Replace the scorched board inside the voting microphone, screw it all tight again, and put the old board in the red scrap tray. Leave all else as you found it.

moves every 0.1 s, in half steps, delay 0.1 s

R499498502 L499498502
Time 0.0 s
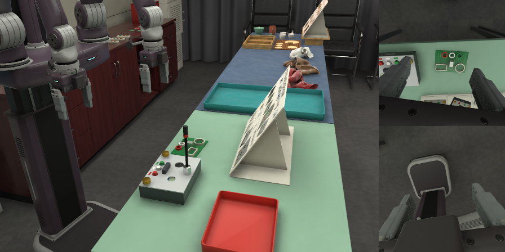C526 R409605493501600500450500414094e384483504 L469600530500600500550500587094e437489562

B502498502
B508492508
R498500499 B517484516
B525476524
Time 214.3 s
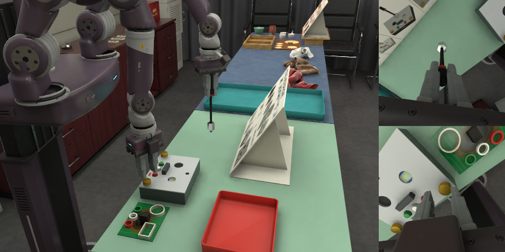C526 R465639451501600502433502426030e461512449 L513606517500600501405501468013e471493528

R478496389497446501500 L459498402497498501500
R480494394497448501500 L457498401
R485496411496458498500 L459498402
R490496435496470498500e473500456 L461498403
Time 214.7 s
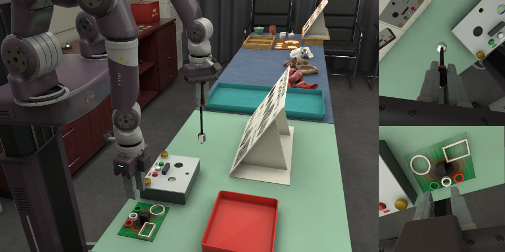C526 R461639429501600502464502407030e454512430 L505606496500600501406500467013e466493516

R493496465497482501500e483500480 L458498404
Re492500499 L459500407
R501498498e496500505 L462502415
Re498502506 L469506428
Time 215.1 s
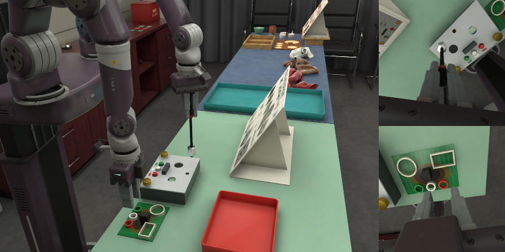C526 R460639424500600501472501404030e452512427 L496606476500600501406500467013e462495505

Re498502504 L481518453
Re498500504 L490528478
Re499500502 L496520494
Re499500502
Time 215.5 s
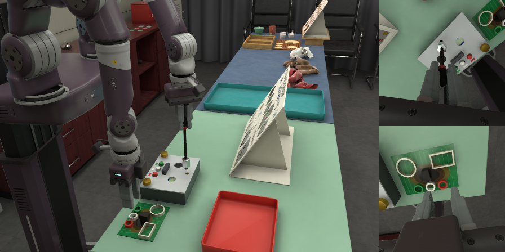C526 R460639424500600501472501404030e452512427 L494611469500600500406500467013e462499500

Re499500502 L498498504
Re499500502
Re499500502
Re499500502
Re499500502 L498498504
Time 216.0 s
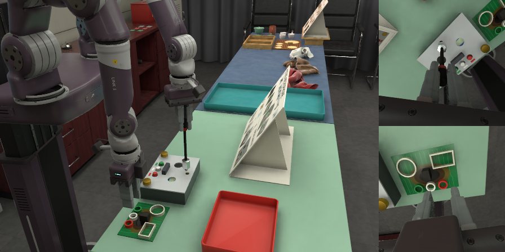C526 R460639424500600501472501404030e452512427 L494611470500600500406500467013e462499500

Re499500502
Re499500502 L498498504
Re499500502
Re499500502
Re499500502
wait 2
L500508500
L503516499
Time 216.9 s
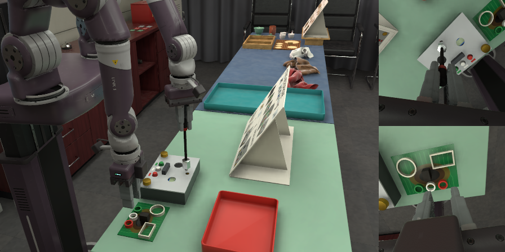C526 R460639424500600501472501404030e452512427 L494611470500600500406500467013e462499500

L502516501
L499512502
L497510501
L499510502
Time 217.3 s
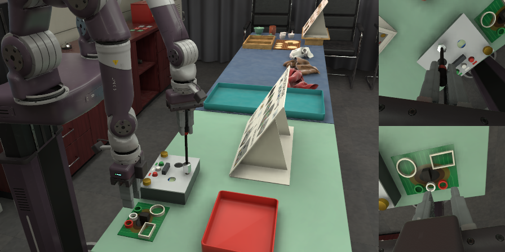C526 R460639424500600501472501404030e452512427 L494615469500600500406500467013e464502499

hold
hold
hold
L498500504
L497498503500508500500
